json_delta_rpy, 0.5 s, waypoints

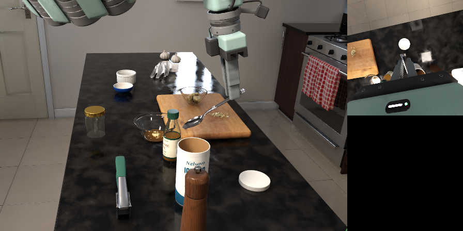R 629 -170 1172, 21 1 -98, 3 -100 0, 14. Base. Camera 344 -897 1454, 18 89 -41, 98 -18 4

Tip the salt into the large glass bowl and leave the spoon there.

{"arm": {"position": {"x": -0.4, "y": -30.1, "z": -6.9}, "rotation": {"roll": -0.3, "pitch": 2.8, "yaw": 4.8}, "grip": 0.00}}
